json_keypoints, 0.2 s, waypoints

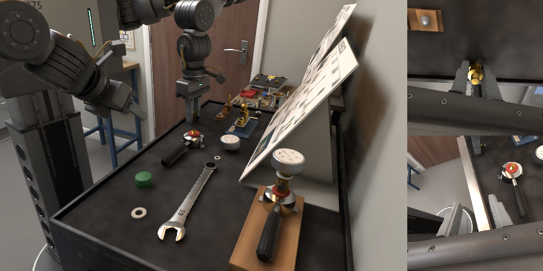R 402 -26 104, -9 74 -67, 99 12 0, 46. L 403 203 18, 0 0 -100, 2 -100 0, 21. Camera 845 -392 337, -49 74 -46, 82 57 4
{"right": {"points": [412.5, -115.0, 184.3, 369.0, -30.3, 104.1, 434.9, -22.5, 104.1]}, "left": {"points": [403.0, 202.9, 137.7, 403.1, 182.5, 17.7, 402.4, 224.0, 17.8]}}

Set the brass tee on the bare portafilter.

{"right": {"points": [413.3, -114.9, 184.1, 369.8, -30.2, 103.9, 435.7, -22.4, 103.9]}, "left": {"points": [403.1, 203.3, 137.7, 403.2, 188.4, 17.7, 402.7, 218.4, 17.8]}}
